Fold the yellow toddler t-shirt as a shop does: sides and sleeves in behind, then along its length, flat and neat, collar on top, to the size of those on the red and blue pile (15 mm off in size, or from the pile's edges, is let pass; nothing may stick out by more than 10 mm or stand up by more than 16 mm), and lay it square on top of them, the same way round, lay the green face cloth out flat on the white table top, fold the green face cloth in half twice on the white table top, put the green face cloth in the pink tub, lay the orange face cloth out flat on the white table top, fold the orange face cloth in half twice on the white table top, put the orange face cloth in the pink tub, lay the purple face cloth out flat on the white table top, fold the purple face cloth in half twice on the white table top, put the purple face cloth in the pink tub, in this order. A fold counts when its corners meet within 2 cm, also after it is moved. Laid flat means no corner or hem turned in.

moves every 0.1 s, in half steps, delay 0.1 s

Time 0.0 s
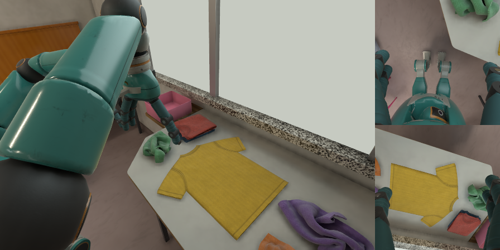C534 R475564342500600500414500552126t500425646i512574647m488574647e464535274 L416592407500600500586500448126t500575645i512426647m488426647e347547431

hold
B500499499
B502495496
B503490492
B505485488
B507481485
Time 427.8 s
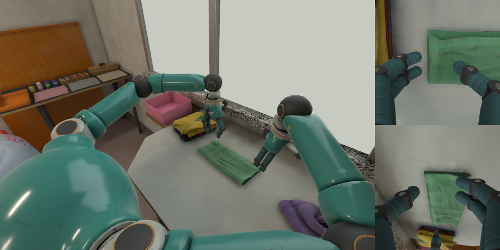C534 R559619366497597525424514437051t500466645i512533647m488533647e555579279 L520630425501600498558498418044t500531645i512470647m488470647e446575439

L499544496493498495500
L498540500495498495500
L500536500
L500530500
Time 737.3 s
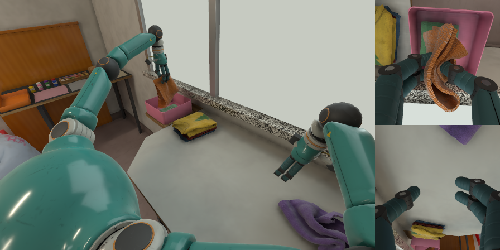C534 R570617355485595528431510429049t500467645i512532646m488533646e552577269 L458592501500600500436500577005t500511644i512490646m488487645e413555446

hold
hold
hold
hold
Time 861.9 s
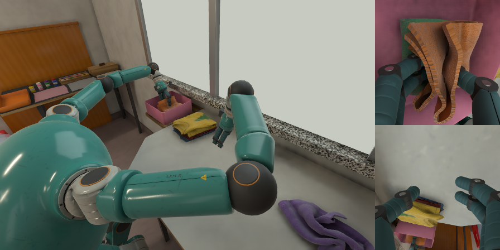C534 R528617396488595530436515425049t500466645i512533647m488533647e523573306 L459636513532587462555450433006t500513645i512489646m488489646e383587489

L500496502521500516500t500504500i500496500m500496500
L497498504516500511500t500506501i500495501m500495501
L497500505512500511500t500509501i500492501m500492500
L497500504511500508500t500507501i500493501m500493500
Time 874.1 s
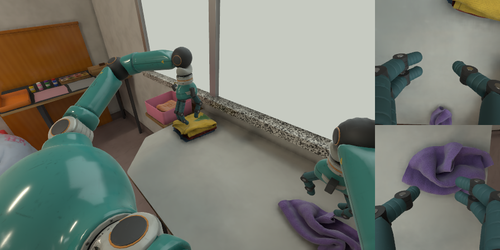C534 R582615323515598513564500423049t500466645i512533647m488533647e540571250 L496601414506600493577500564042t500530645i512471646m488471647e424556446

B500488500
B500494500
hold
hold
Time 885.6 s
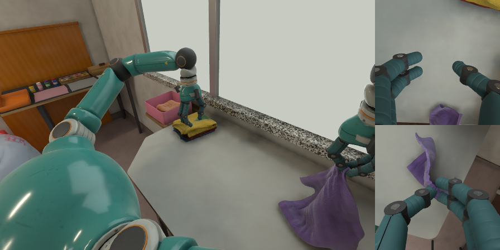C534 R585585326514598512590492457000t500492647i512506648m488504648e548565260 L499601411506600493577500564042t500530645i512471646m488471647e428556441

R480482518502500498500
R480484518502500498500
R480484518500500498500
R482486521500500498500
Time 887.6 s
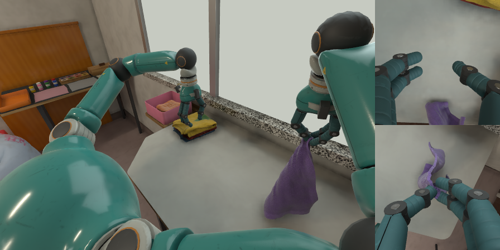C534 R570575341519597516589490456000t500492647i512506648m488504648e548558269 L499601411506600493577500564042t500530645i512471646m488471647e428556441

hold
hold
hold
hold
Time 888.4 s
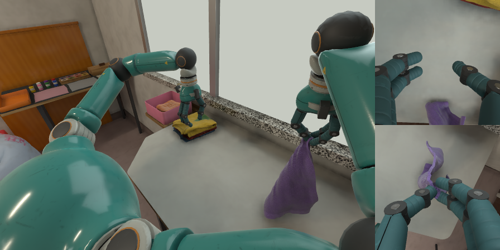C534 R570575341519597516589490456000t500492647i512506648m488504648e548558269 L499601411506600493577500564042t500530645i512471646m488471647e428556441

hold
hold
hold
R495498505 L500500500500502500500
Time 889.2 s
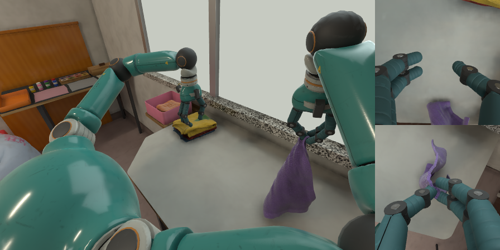C534 R568574342519597516589489456000t500492647i512506648m488504648e548558270 L500602411506600493579500561042t500530645i512471646m488471647e428556441

R479498512 L502500500502510498500
R479498514 L502502500502510500500
R479498514 L502502500500510500500
R477498514 L502502500500510500500
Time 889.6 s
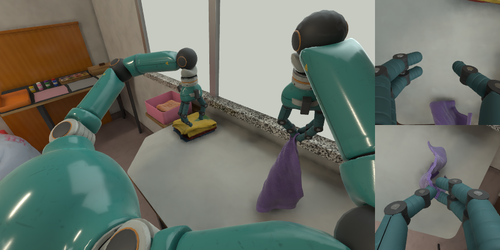C534 R563574345519597515589489456000t500492647i512506648m488504648e548557272 L500602411506600493583499555042t500530645i512471646m488471647e429556441

R476498516 L502500502500510498500
R476498516502502500500 L502500500500512498500
R475498515 L502502500500512500500
R473500515 L504502501500512500500
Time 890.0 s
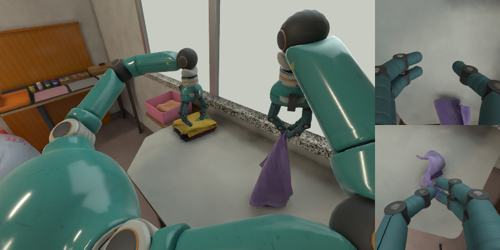C534 R558574348520597516589490455000t500492647i512506648m488504648e548556275 L500602411506600493588498548042t500530645i512471646m488471647e429557442

R472500517 L504502501500512498500
R472498517500502500500 L504502501502512498500
R472498517 L504502501502512498500
R472500517e495488515 L504502501500514500500
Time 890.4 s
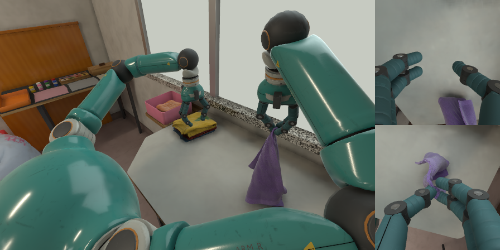C534 R552573352520597516588490454000t500492647i512506648m488504648e548555278 L501602411506600493592497540042t500530645i512471646m488471647e430558442

R470500518500500502500 L504502501500514500500
R470500518502502502500 L504502501500514498500
R469500520 L504502501500514498500
R465504522502502502500 L502504500500514500500
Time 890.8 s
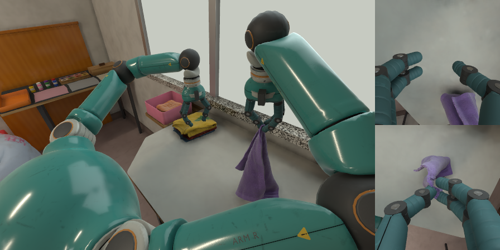C534 R546573356519597516588490453000t500492647i512506648m488504648e547553281 L502603412506600493595497530042t500530645i512471646m488471647e431559442

R463506523 L504502501502514500500
R461508523502502502500 L504502501502514498500
R460510525504502503500 L504502499500516498500
R460514525504502503500 L504504499500516498500
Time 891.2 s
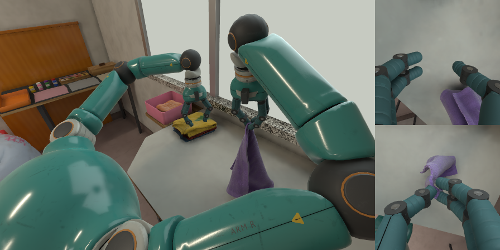C534 R538575361518597517587492452000t500492647i512506648m488504648e547552286 L503603412505600493598496520042t500530645i512471646m488471647e432559441

R463516521 L504504499500514500500
R468516518502502502500 L506504499502514500500
R473516513504502503500 L506504499502516498500
R482518507504502503500 L504504499500516498500
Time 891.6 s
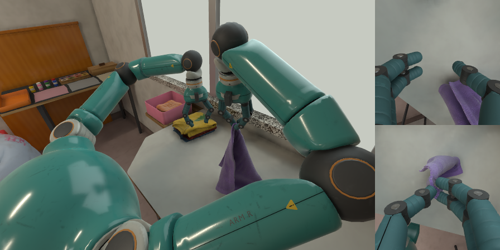C534 R530578365517597519587494451000t500492647i512506648m488504648e546552291 L504604412505600493600496508042t500530645i512471646m488471647e433560441

R489518502504500503500 L504504499500516498500
R495520497504500503500e505504485 L506504499500516500500e505498495
R497524495503500505500 L506504499500516500500
R501526494503498505500 L507504497502516498500
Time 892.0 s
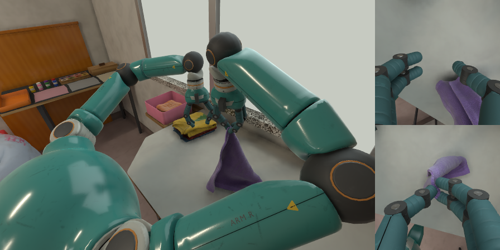C534 R527582366515597521586497450000t500492647i512506648m488504648e547553290 L505605411505600493600495495042t500530645i512471646m488471647e434561441

R504526493505498503500 L507506497502516498500
R506524489505498503500 L507504497500516498500
R509524484505498505500 L507504497500516498500
R516524479507498505500 L507504497500516500500
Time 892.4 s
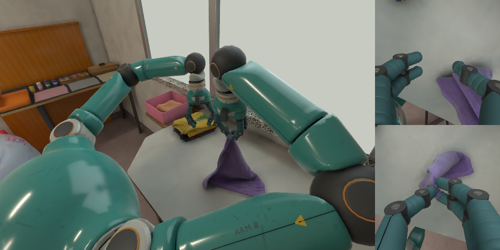C534 R527588364512596524587501451000t500492647i512506647m488504648e549557285 L506606411505600493598494483042t500530645i512471646m488471647e435562441

R522524472507498505500 L507504497502516500500
R525522466505498505500 L507506497502516498500
R525522466505498505500 L507506497500516498500
R525524468505498503500 L507506497500516500500
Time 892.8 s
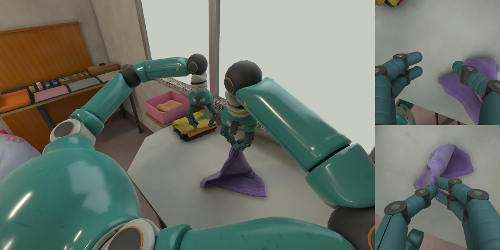C534 R531593359508595529588507453000t500492647i512506647m488504648e550561274 L508607410505600494595493471042t500530645i512471646m488471647e437563440

R522524470505498503500 L507506495500516500500
R520524471504498503500 L507506495500516498500
R520524473502498502500 L507506497502516498500
R519524475502496502500 L507506497502516498500
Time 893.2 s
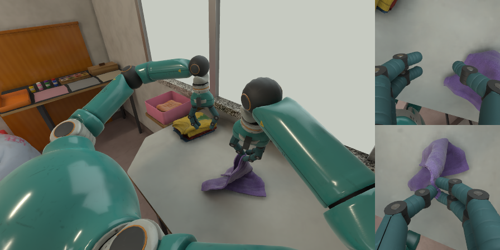C534 R536598352505594533588511454000t500492647i512506647m488504648e549565263 L510608409505600493591493460042t500530645i512471646m488471647e439564440

R519524475504496503500 L509506496500514500500
R519526475504498503500 L509506496500514500500
R519526475502498502500 L507506495500516498500
R517524475502498502500 L507506495502516498500
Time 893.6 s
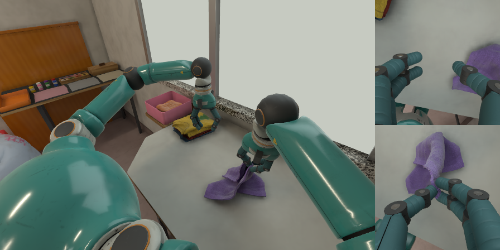C534 R540604347502594535589514457000t500492647i512506647m488504648e547568254 L511610409504600493586493449042t500530645i512471646m488471647e441565439

R517524477504496503500 L507506495502514500500
R517524477 L507506495500514500500
R517524477502498500500 L507506495500514498500
R516522479504498501500 L507506497500514498500
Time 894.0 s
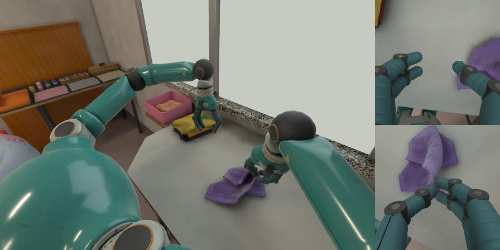C534 R544609341499593536590517459000t500492647i512506647m488504648e544569246 L513611408504600494579493440042t500530645i512471646m488471647e442566438

R516524479504498503500 L507504495500514498500
R516524479502496502500 L509504496500512500500
R516522479502496502500 L509506496502512500500
R516522481504496503500 L507508495502514498500
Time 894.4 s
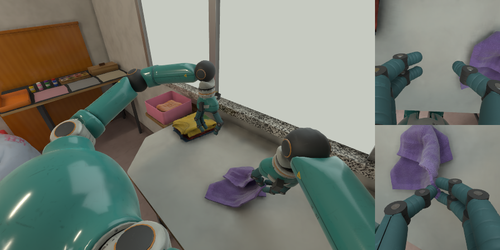C534 R548614337497592538590519462000t500492647i512506647m488504648e540569240 L515612407505600494573492432042t500530645i512471646m488471647e444567437

R514522480504496503500 L505506495500512498500
R514520480502496500500 L507504495500512500500
R514520482502496500500 L507506495500512500500
R514520482502496502500 L507506495500512498500
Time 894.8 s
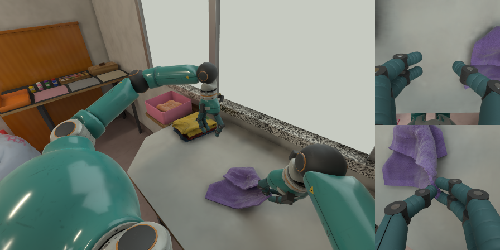C534 R551619333494592540591521465000t500492647i512506647m488504648e537569236 L516613406505600494566492425042t500530645i512471646m488471647e446568436

R513518484502496502500 L507506495500510498500
R513518484502498502500 L505506495502510500500
R513518486502498500500 L505504497502510500500
R511518486502498500500 L507504497500510500500
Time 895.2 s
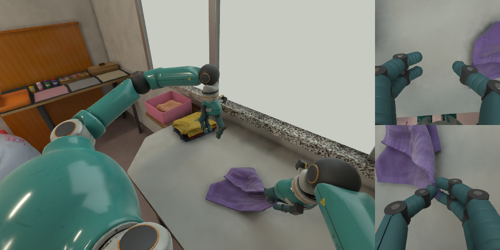C534 R554623329492591541592523467000t500492647i512506647m488504648e535569234 L517615405505600494559493420042t500530645i512471646m488471647e447569436

R509516485502496502500 L505504497500508500500
R511516488 L505504495500508498500
R511516488502498500500 L505504495500508498500
R508514489502498500500 L505504497500508500500
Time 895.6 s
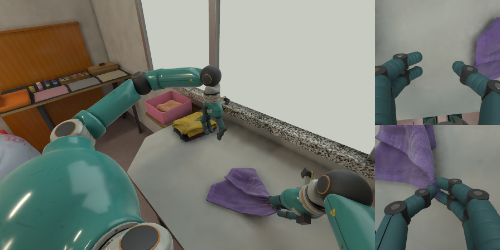C534 R556627326490590542592525470000t500492647i512506647m488504648e534568232 L519616404505600494554493416042t500530645i512471646m488471647e448569435

R508512491502498500500 L504504499500508500500
L502502498
R501502496
R500500498
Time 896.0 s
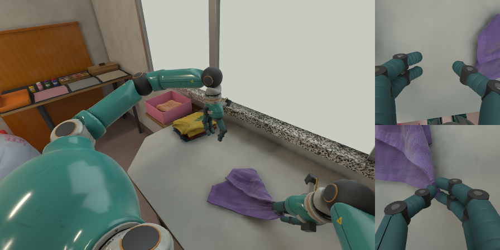C534 R558630324489590543592525471000t500492647i512506647m488504648e533568231 L520616404504600494549493413042t500530645i512471646m488471647e449570435

hold
hold
hold
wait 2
L499500494500492500500
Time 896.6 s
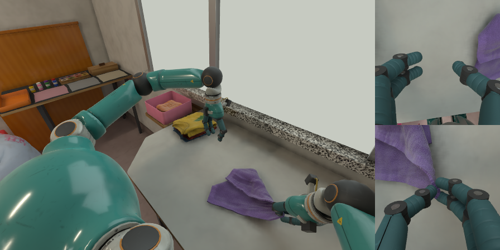C534 R558630324489590543592525471000t500492647i512506647m488504648e533568231 L519616403505600494549493413042t500530645i512471646m488471647e449570435

L496500489500486500500e500492498
L495500485502482502500e501486494
L495500483502480502500
L496502481500478502500
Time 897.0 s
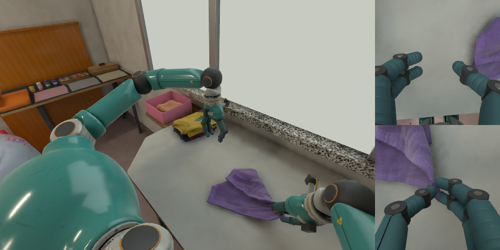C534 R558630324489590543592525471000t500492647i512506647m488504648e533568231 L519616401504600495559494419042t500530645i512471646m488471647e449568434

L496502481500478500500
L496502479500476502500
L494502476500474502500
L495502475500472502500
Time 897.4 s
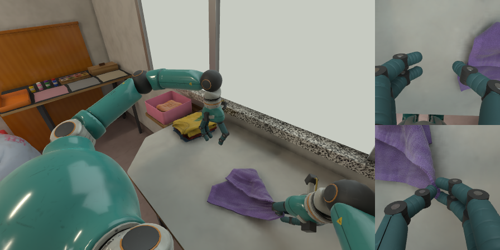C534 R558630324489590543592525471000t500492647i512506647m488504648e533568231 L518617396504600496572494431042t500530645i512471646m488471647e450567433

L495502475502472502500
L495504475502470502500
L493504472500468502500
L493504472500468502500
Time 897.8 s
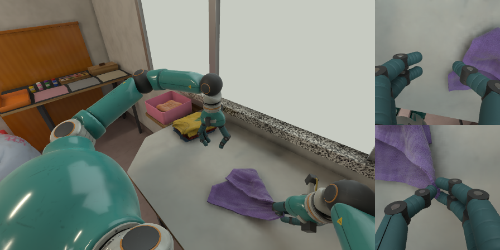C534 R558630324489590543592525471000t500492647i512506647m488504648e533568231 L517617391504600497586496449042t500530645i512471646m488471647e452566431

L493506472502468502500
L496506471502466502500
L496506469500466502500
L496506469500466502500
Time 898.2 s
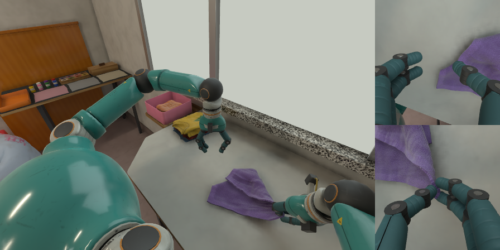C534 R558630324489590543592525471000t500492647i512506647m488504648e533568231 L516618384502600499596497472042t500530645i512471646m488471647e454565429

L496506471500466502500
L494508470500464502500
L494508468502464502500
L496508469502464502500
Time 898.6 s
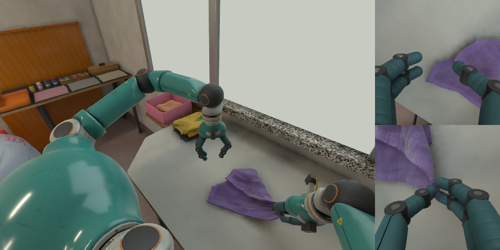C534 R558630324489590543592525471000t500492647i512506647m488504648e533568231 L514620378501600499600499498042t500530645i512471646m488471647e456564426

L496508469500464502500
L496510469500464502500
L496512471500466500500e512492482
L498514471500466500500e509492484
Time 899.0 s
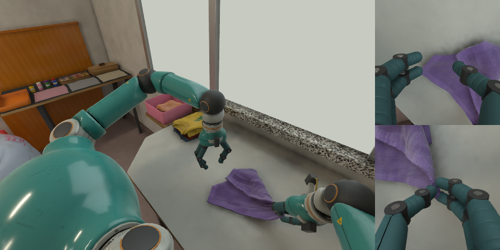C534 R558630324489590543592525471000t500492647i512506647m488504648e533568231 L514622371500600500597500525042t500530645i512471646m488471647e459563422

L498514471500466500500e509496485
L498518469500466500500e512496482
L498520469500466500500e511500484
L498520471500468500500e511504486
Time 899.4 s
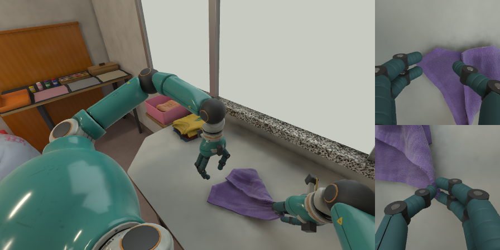C534 R558630324489590543592525471000t500492647i512506647m488504648e533568231 L513626364500600500587500549042t500530645i512471646m488471647e462561418

L497522473498468500500e511504486
L499522475500470500500
L499522473500472500500
L499522475500472500500t500497500i500503500m500503500
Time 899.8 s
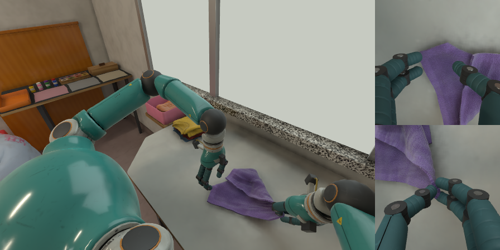C534 R558630324489590543592525471000t500492647i512506647m488504648e533568231 L513630358500600500573500568042t500530645i512471646m488471647e464562414

L499522475500472500500t500501500i500500501m500501500
L498520477500474500500t500496500i500503500m500503500
L498520479500476500500t500501500i500499500m500499500
L500520482500478500500
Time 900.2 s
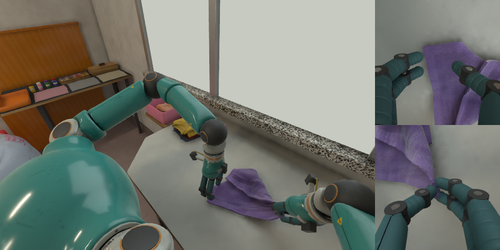C534 R558630324489590543592525471000t500492647i512506647m488504648e533568231 L513635353500600500558500582038t500528645i512473647m488473646e467563410

L500518482498480500500i500499500
L499516484498482500500
L501514486500484500500
L500508492
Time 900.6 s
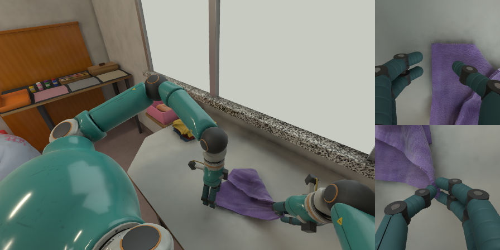C534 R558630324489590543592525471000t500492647i512506647m488504648e533568231 L513639349500600499545500589041t500530645i512472647m488472647e469564408

hold
L500500500
hold
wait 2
L502504502
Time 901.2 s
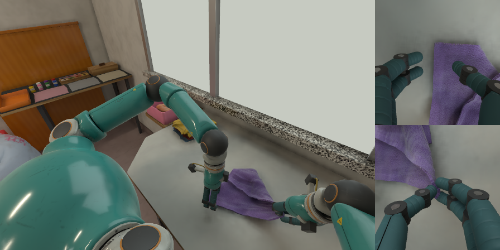C534 R558630324489590543592525471000t500492647i512506647m488504648e533568231 L513640348500600500543500590041t500530645i512472647m488472647e470564406

L501510504
L503514505
L503516505
L503516505
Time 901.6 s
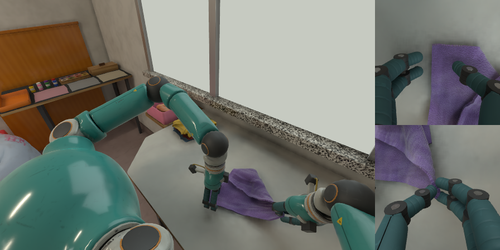C534 R558630324489590543592525471000t500492647i512506647m488504648e533568231 L513642349500600500543500590041t500530645i512472647m488472647e470565407

L503516505
L504514503
L502512502
hold
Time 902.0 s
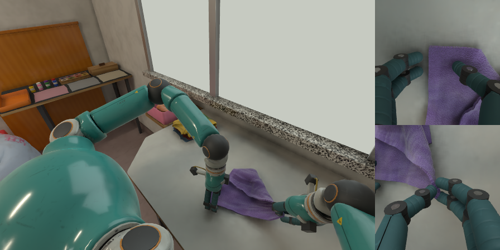C534 R558630324489590543592525471000t500492647i512506647m488504648e533568231 L514645350500600500543500590040t500529645i512472647m488472647e470567407

L500504502t500500501
hold
Lt500501501
Lt500498501i500503500m500503500
L502504502t500498500
L501504504t500497500i500503500
L503506507
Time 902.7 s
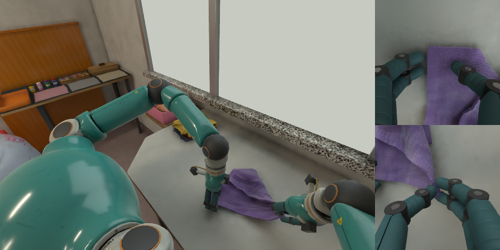C534 R558630324489590543592525471000t500492647i512506647m488504648e533568231 L514645350501600500543500590036t500527645i512474647m488473646e470567407

L503504507t500495499i500504499m500503499
L503504507t500496501i500505500m500505500
L503504507
L503504507t500497501i500504500
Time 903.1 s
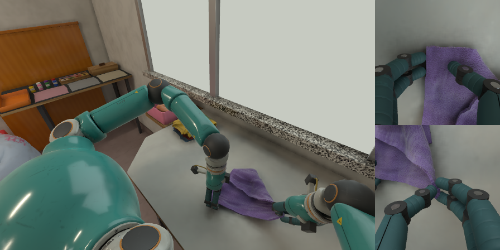C534 R558630324489590543592525471000t500492647i512506647m488504648e533568231 L515645352500600500543500590028t500522644i512477646m488476646e470568408

L503504507t500497500i500505500m500504500
L503504507t500496500i500505500m500505500
L503504507t500497501i500504500m500508500
Lt500497501i500505500m500505500
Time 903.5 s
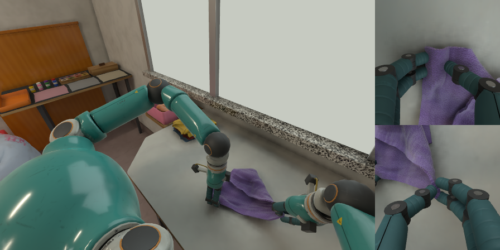C534 R558630324489590543592525471000t500492647i512506647m488504648e533568231 L515645353500600500543500590018t500517644i512482646m488481646e470568409

L501504504t500497501i500505500m500505500
Lt500497501i500505500m500505500
Lt500496501i500505500m500505500
Lt500496501i500505500m500505500
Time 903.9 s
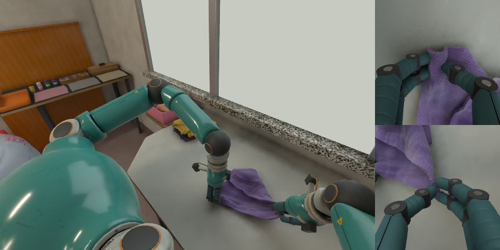C534 R558630324489590543592525471000t500492647i512506647m488504648e533568231 L516645354500600500543500590008t500512645i512487647m488487647e469568409

Lt500501500i500506500m500505500
Lt500501499i500507499m500505500
Li500508499m500506500
Li500508499m500506500
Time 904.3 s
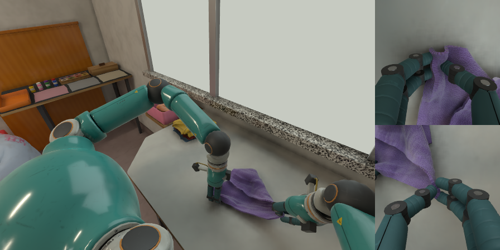C534 R558630324489590543592525471000t500492647i512506647m488504648e533568231 L516645354500600500543500590004t500513645i512490648m488492647e469568409

Li500503499m500506499
Lt500498500i500505498m500503499
Lt500493498i500508496m500505497
Lt500490497i500511496m500508496
Lt500489496i500511496m500508496
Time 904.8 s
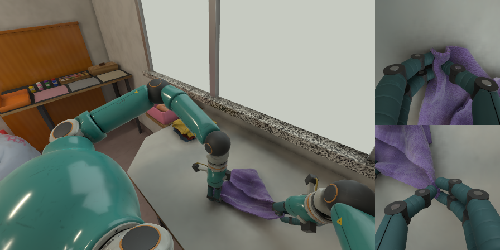C534 R558630324489590543592525471000t500492647i512506647m488504648e533568231 L516645354500600500543500590003t500513645i512492648m488495647e469568409

hold
Lm500508496
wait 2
R501482506500504502500 L501486506
R501466515499510504500 L503466515500502500500
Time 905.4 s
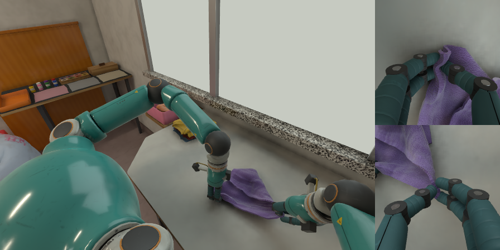C534 R558629324489590543592525471000t500492647i512506647m488504648e533568231 L516645354500600500543500590000t500512645i512495647m488496647e469568409

R500460518499514504500 L506458520502504498500
R500462518500516502500 L506458520502504498500
R500464520500518502500 L506458520502504498500
R500466520499520504500 L507458524502504498500
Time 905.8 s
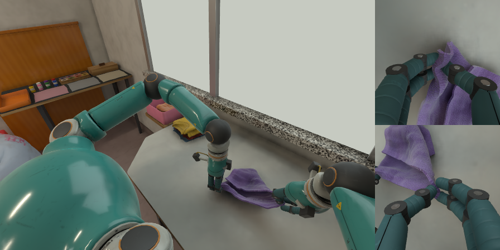C534 R558621328492590543588527461000t500492647i512506647m488504648e534568233 L517636358501600501545498589000t500512645i512495647m488496647e467564411

R502466523501520504500 L507460526503506496500
R503468525501520504500 L507460528503506496500
R503468527499522506500 L509460528504506499500
R501468527499524506500 L508460530504506499500
